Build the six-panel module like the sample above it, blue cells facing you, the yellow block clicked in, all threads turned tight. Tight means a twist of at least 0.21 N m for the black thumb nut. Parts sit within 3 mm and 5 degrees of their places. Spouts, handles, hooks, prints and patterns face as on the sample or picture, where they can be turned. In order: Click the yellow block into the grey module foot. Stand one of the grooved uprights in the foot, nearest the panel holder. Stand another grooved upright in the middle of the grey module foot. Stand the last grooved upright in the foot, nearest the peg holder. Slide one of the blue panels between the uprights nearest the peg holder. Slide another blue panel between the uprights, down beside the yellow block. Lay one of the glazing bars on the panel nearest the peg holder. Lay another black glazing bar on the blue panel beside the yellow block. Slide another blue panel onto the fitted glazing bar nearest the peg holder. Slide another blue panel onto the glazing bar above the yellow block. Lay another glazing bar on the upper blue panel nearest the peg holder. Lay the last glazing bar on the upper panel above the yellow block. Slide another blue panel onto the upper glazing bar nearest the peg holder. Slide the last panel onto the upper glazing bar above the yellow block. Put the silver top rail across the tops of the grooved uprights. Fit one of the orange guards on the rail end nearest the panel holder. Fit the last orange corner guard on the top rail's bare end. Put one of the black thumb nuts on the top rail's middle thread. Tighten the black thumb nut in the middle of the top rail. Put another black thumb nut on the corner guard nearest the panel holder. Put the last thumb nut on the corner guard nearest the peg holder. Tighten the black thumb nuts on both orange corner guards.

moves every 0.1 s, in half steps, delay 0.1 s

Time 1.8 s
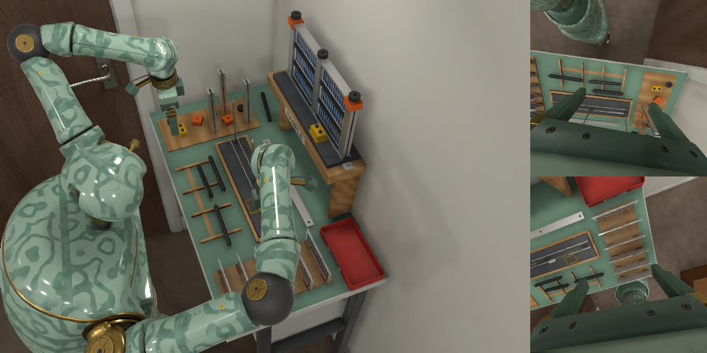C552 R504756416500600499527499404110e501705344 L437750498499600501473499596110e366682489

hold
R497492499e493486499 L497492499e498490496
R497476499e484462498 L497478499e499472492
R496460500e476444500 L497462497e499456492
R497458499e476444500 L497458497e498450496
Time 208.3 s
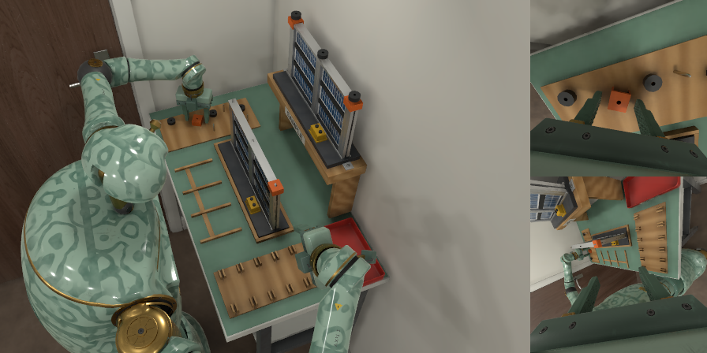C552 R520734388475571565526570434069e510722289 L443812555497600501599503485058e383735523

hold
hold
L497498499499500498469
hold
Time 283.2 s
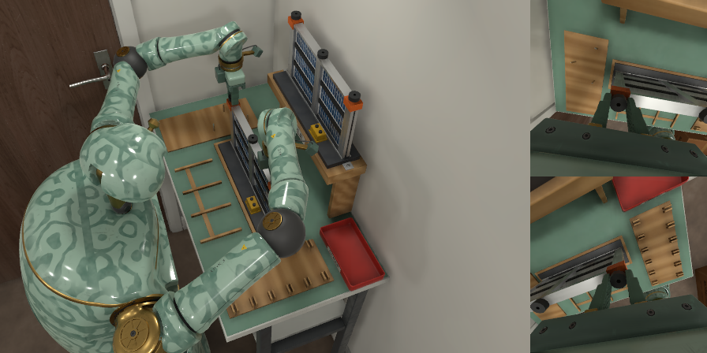C552 R507762449501600500501500400026e508704376 L477763529499600501525501403027e408727528

R498502501500608500500 L500504500500548500500
R498502501500608500500 L500502500500548500500
R498502501501608502500 L500502500500550500500
R498502501501608502500 L500502500500550500500
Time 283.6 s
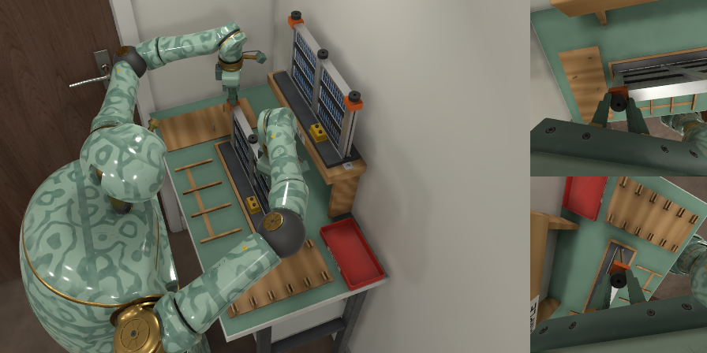C552 R507762449501600499430500428026e508705377 L477763529499600501491501400027e408726528

R500502500500608500500 L500502500500550500500
R498502501500608500500e505514498 L500502500500550500500
R498502501500608500500 L500502500500548500500e498490501
R498502501500608500500 L500502500500548500500
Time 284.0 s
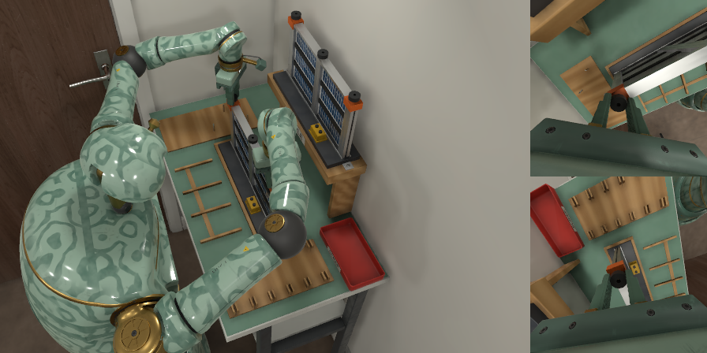C552 R507762449501600499400501498025e509707377 L477763529499600501457500410027e408726528

R498500501500608500500 L500502500500550500500
R498500501500608500500 L500502500500550500500
R498500501500608500500 L500502500500548500500
R498500501500608500500 L500500500500548500500
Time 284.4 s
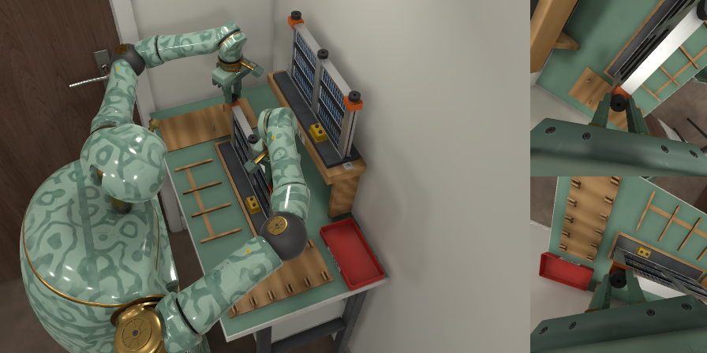C552 R507762449501600499428501569025e509708377 L477763529499600501428500430027e408725527

R498500501500608500500 L500500500500550500500
R501500502500608500500e504518500 L500500500500550500500
R501500502500606500500 L500500500500548500500
R501500502502608499500 L500500500500548500500
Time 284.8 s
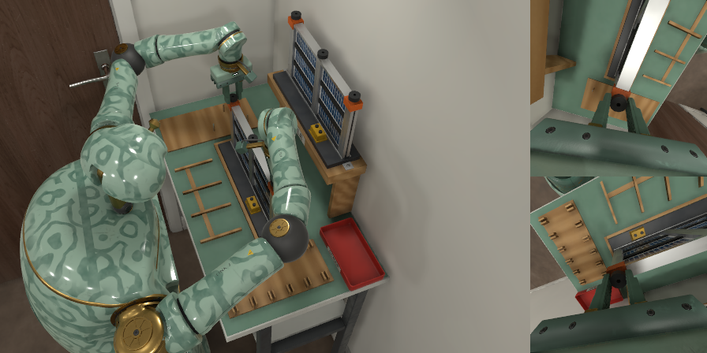C552 R507762449500600499498501600025e510711377 L477763529499600501408499460027e407724527

R501500502502606499500 L500500500500548500500
R501500502500608500500 L500500500500548500500
R501500502500608500500 L500500500500548500500
R501500502502608499500 L500500500500548500500
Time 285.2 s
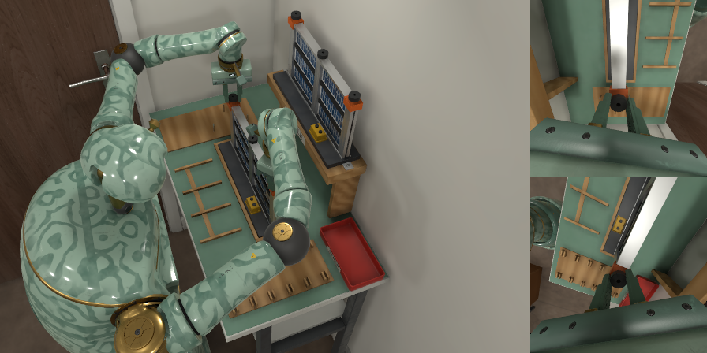C552 R507762449500600499569500572025e511713377 L477763529499600501400499494027e407724527

R501500502500606500500 L500500500500546500500
R500500500500600500510e503520501 L500500500500544500510
R500500500502564499500 L500500500500528500508
R500502500500524500500 L502498499500510500500
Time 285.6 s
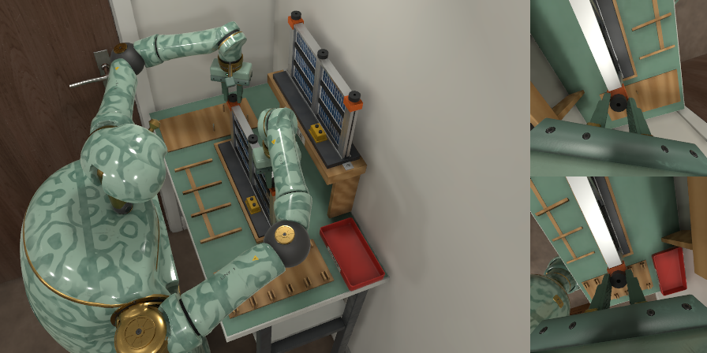C552 R507762449501600500600499508035e511717377 L477763529499600501404499527037e407724527

L499498498
R499498498500492500500 L499498498500492500500
R500498500500460500500 L499500498500454500500
R500498500500424500500 L499500498500414500500
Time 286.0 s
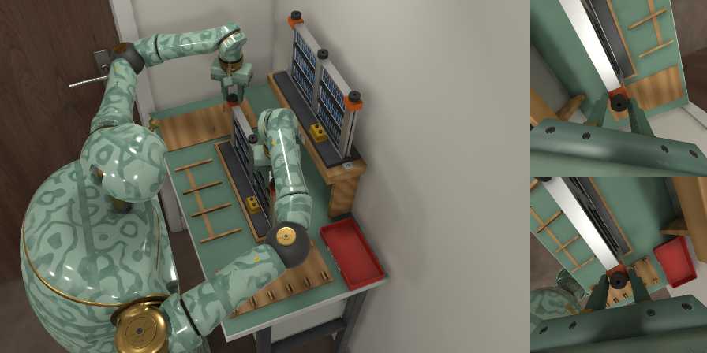C552 R507762449501600500600499509035e511716377 L477763529499600500403499522035e407724527

R498500501500404500500 L497500499500396500500
R497500499500400500500 L498500501500392500500
R499498498500400500500 L500500500500390500500
R499498498500402500500 L500500500500390500500
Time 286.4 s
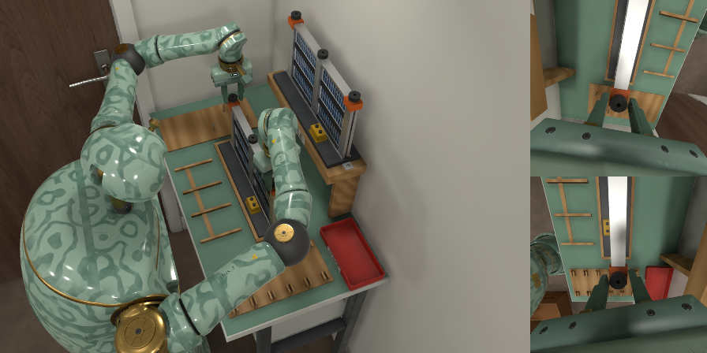C552 R507762449501600499571500570035e511713377 L477763529499600501414499449035e408725527

R499498498500402500500 L500500500502390499500
R498500501500400500500 L500500500502388499500
R500498500500400500500 L499500498500388500500
R499498498500402500500 L499500498500390500500
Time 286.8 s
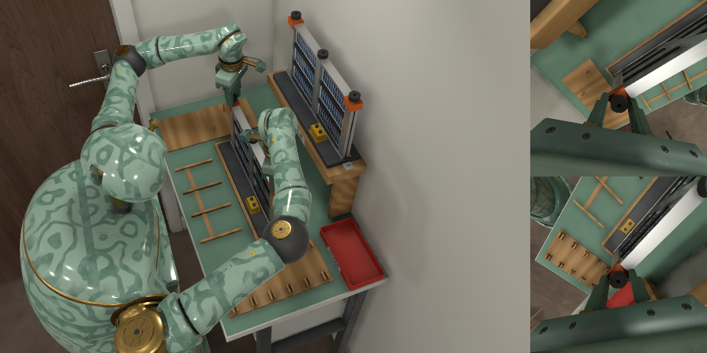C552 R507762449500600499516501599035e510711377 L477763529499600501467501406035e408726528

R499500498500402500500 L499500498500390500500
R497500499500402500500e499498498 L499498498502392499500
R497498499500400500500 L499498498500390500500
R499498498500400500500 L499500498500390500500
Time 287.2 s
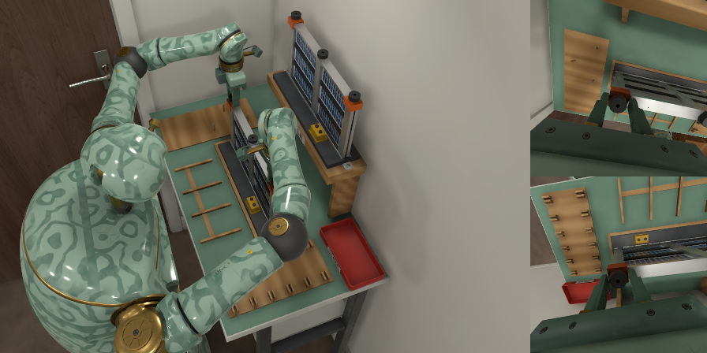C552 R507762449501600499440501580035e509709377 L477763529498600501554502416035e409727528

R502498499500400500500 L498500501500390500500
R500500500500402500500 L500498500500390500500
R497500499500402500500 L499498498500390500500
R499498498500402500500 L499498498502390499500
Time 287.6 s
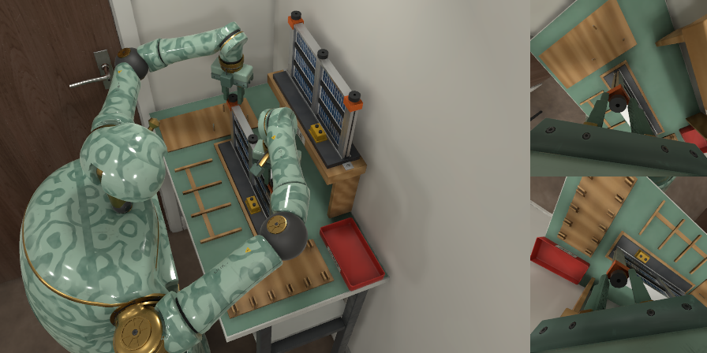C552 R507762449501600499402501519035e509706377 L477763529498600500598502481035e409729528

R499498498500402500500 L499498498502390499500
R499498498500402500500 L499500498500390500500
R499500498500400500500 L500500500500390500500
R502500499500400500500 L500498500500390500500e498502501
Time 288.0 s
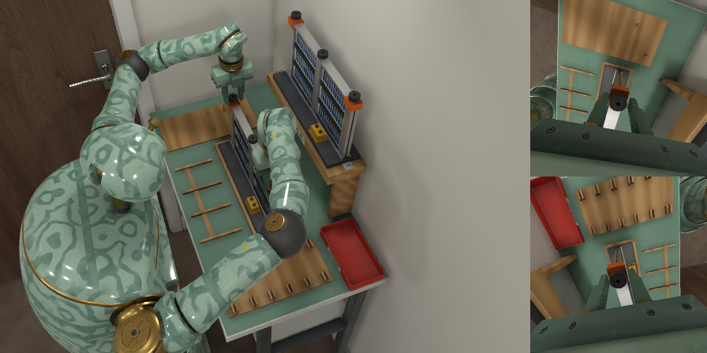C552 R507762449501600499414501450035e508705377 L477763528498600501582501558035e410731528

R500498500500400500500 L499498498500390500500
R500498500500402500500 L499498498500390500500
R500498500500402500500 L499498498500390500500e500502500
R499500498500408500500 L498498501500396500500
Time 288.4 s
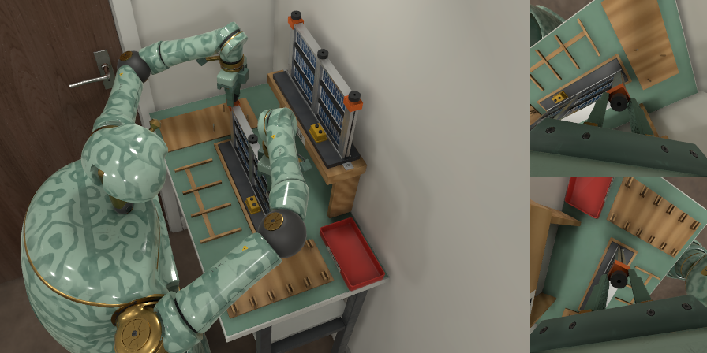C552 R507762449501600500469500405035e508704376 L478763528498600500515500599035e410731528

R499498498500440500500 L498498501499434498500
R499498498500476500500 L499500498500474500500
L499500498500496500500
hold
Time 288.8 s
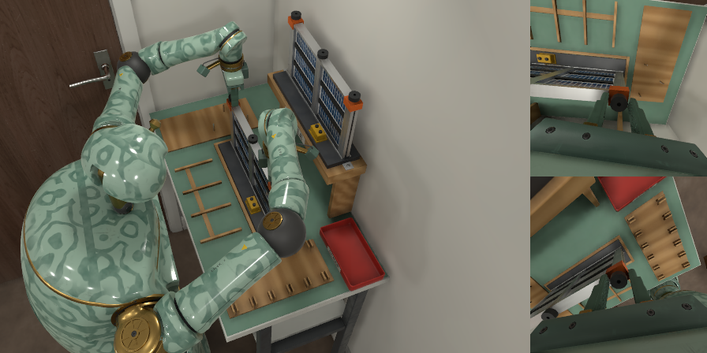C552 R507762449501600500504500400035e508703376 L477763528498600500476499597035e410732528

hold
R498500501500502500465 L500498500500502500465
hold
R500500500500500500500
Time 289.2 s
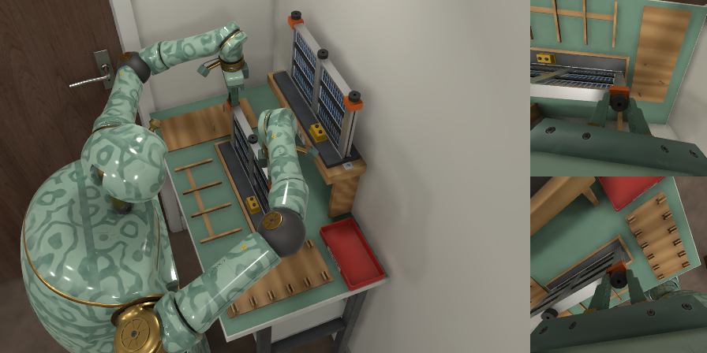C552 R507762449501600500503500400026e508703376 L477763529499600500476499597026e410732528

hold
R500500500500506500500 L499498498500506500500
R500500500500540500500 L499500498500544500500
R500500500500578500500 L499500498500586500500
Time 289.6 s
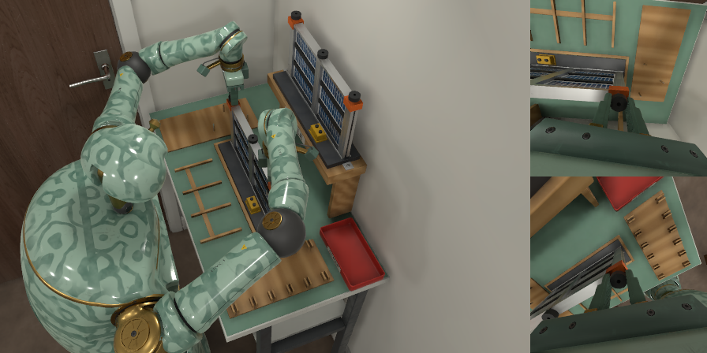C552 R507762449501600500492500400026e508704376 L477763529499600500489500599025e410731528

R500500500500596500500 L499500498500606500500
R498498501500598500500 L499500498500608500500
R498498501500598500500e504510498 L499500498500610500500
R498498501500600500500 L499500498500612500500
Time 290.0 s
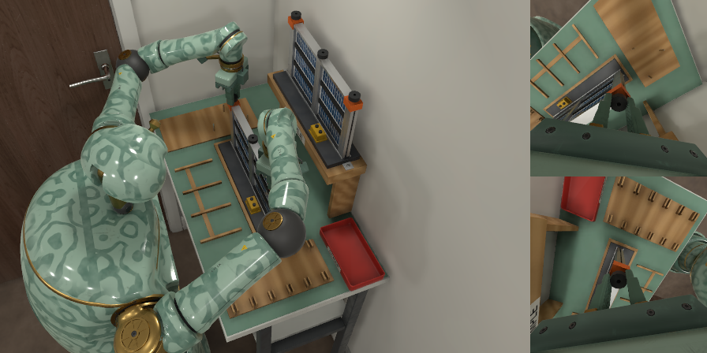C552 R507762449501600499429500429026e508705377 L477763528499600500563501578025e409730528

R498498501501600502500 L500500500500610500500
R498498501502600499500 L500500500500610500500
R498498501500598500500 L500500500500610500500
R498498501501600502500 L501500502500612500500
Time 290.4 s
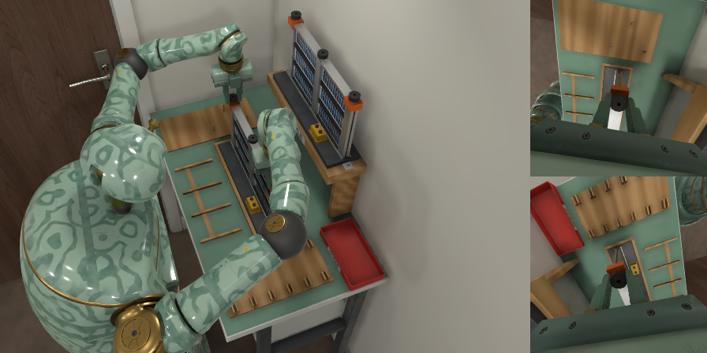C552 R507762449501600499400501494026e509706377 L477763528499600501600501510025e409728528

R498498501502600499500 L501500502500612500500
R498498501500598500500 L501500502500610500500
R498498501501600502500e504512500 L501500502500610500500
R498498501500600500500 L501500502500610500500
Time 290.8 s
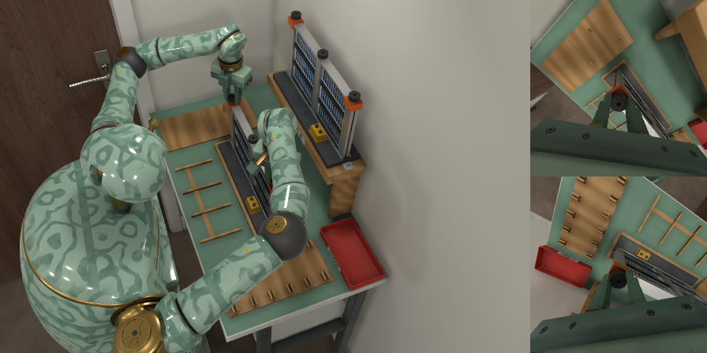C552 R507762449501600499421501562026e509708377 L477763528499600500575501434025e408727528

R498498501500598500500 L503500501502610499500
R499498503503598501500 L503500501502610499500
R501498502502600499500 L503498501502612499500
R501498502500598500500 L503498501500610500500
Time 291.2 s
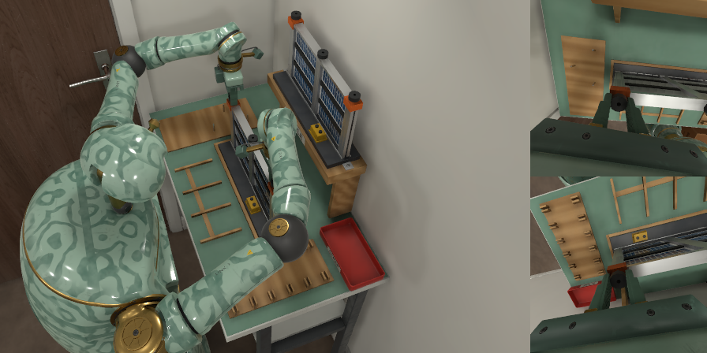C552 R507762449501600499482501598026e510709377 L477763529499600501505501400025e408726528

R501498502500600500500e503516501 L502498499500610500500
R500498500502600499500 L502498499502610499500
R500498500502600499500 L501498497502612499500
R501498502502598499500 L503496497502610499500
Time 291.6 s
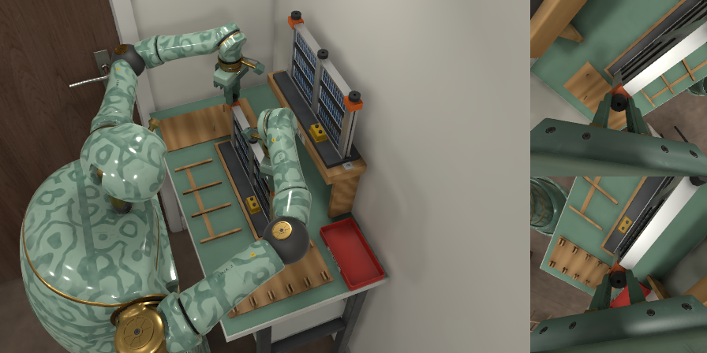C552 R507762449501600499552501586026e511712377 L477763529499600500431500427025e407725527

R501498502502598499500 L501496497500610500500
R500498500502600499500 L501496497500612500500
R502498499502598499500 L501496497500610500500
R502498499502594499510 L500494496500604500510
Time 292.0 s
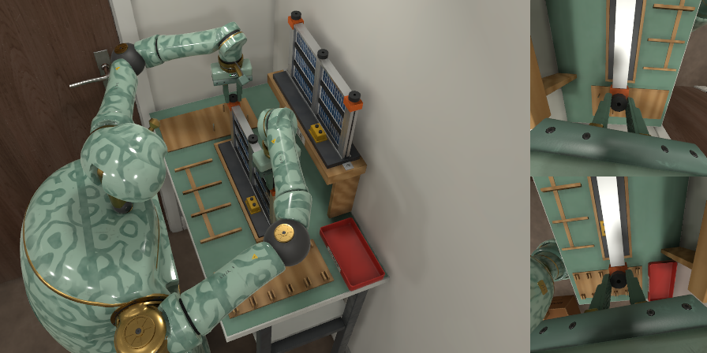C552 R507762449501600499595500530026e511715377 L477763529499600501400499499025e407724527

R502498499502560499500 L500494496500566500500
hold
hold
R498500501500492500500 L500500500500492500500
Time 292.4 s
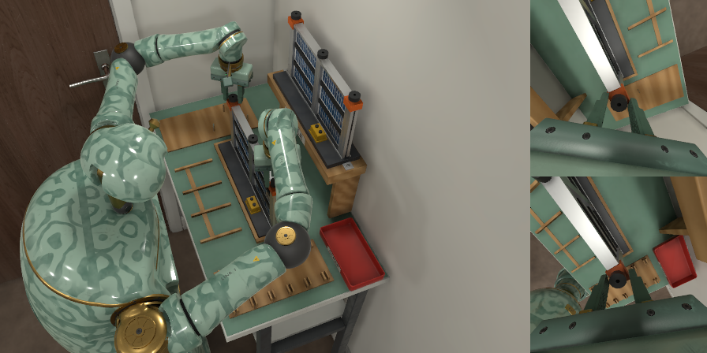C552 R507762449501600500600499504036e511716377 L477763528499600501404499528035e408724527

R497500499500460500500 L500500500500454500500
R497500499500424500500 L500500500500414500500
R500498500500404500500 L497500499502394499500
R500498500500400500500e498492501 L497500499502392499500e496498500
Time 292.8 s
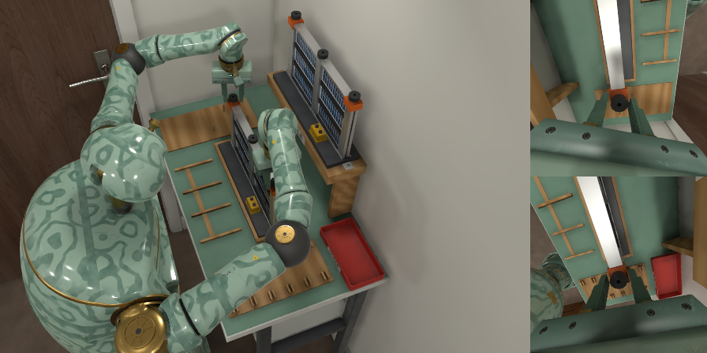C552 R507762449501600500588500548036e511714377 L477763529499600501403499477035e408725527

R499498498500402500500 L500498500499392498500
R499498498500402500500 L500498500499390498500
R497498499500402500500 L500500500500388500500
R497500499500402500500 L498500501500390500500
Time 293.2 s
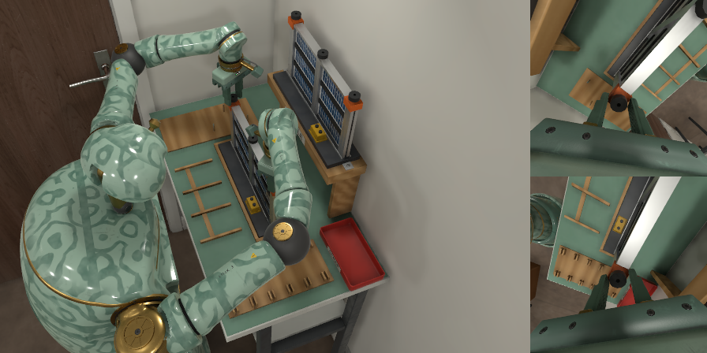C552 R507762449500600499543500590036e511712377 L477763529499600501440500420035e407724527

R499498498500400500500 L499500498500390500500
R500498500500400500500 L499500498502390499500
R498498501500400500500 L499500498502390499500
R499500498500402500500 L499500498500390500500
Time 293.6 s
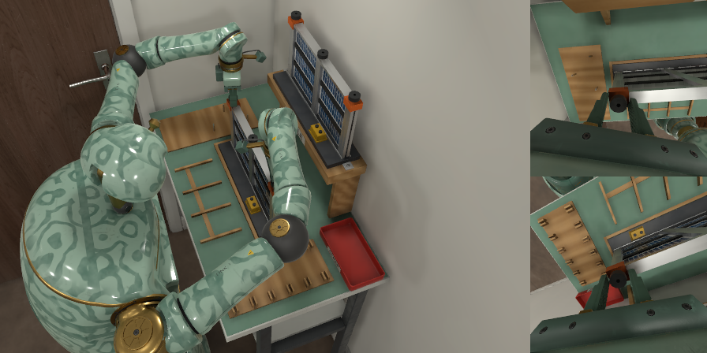C552 R507762449500600499463501593036e509709377 L477763529499600501527502404035e408726528

R499498498502402499500 L499498498500390500500
R499500498500402500500 L500498500500390500500
R499498498500400500500 L499498498500390500500
R500498500500400500500 L499500498500390500500
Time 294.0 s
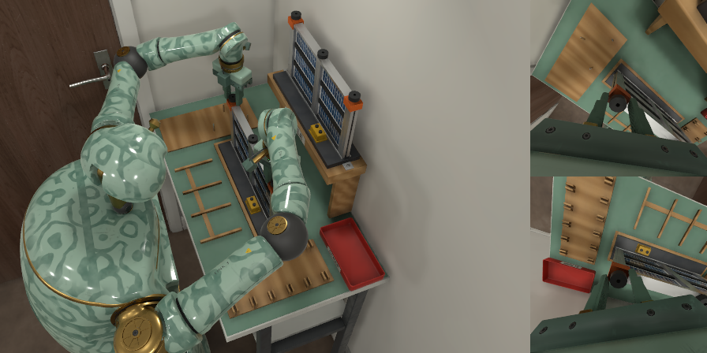C552 R507762449501600499411501545036e509707377 L477763529498600501588502452035e409727528

R500498500500400500500 L499500498500388500500
R499500498500400500500 L499498498500388500500
R499498498500402500500e501500497 L498498501500390500500e500504500
R499498498502402499500 L500498500500390500500
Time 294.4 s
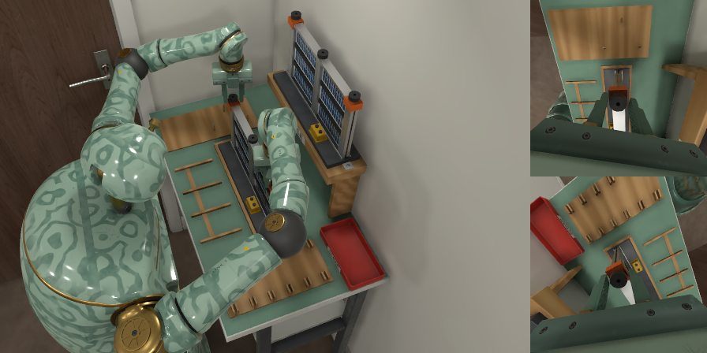C552 R507762449501600499403501475036e509706377 L477763529498600500595501530035e409729528

R500500500500400500500 L499498498500390500500
R500500500500400500500 L499500498500390500500
R500498500500400500500 L498500501500390500500
R499498498500402500500 L500498500500390500500
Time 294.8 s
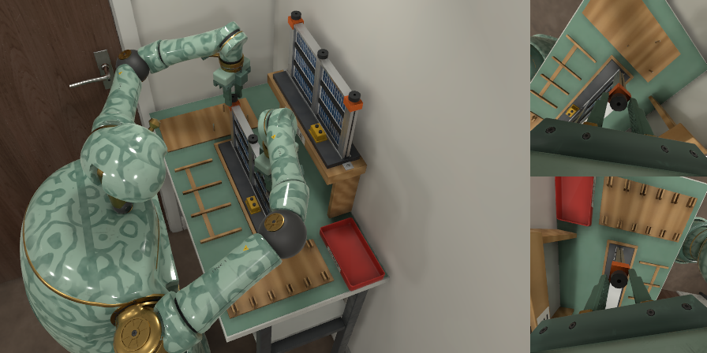C552 R507762449501600500445500417036e508705376 L477763529499600500544501590035e409730528

R499498498500400500500 L499498498500388500500
R499500498500406500500 L499500498500396500500
R500500500500442500500 L499500498500436500500
hold
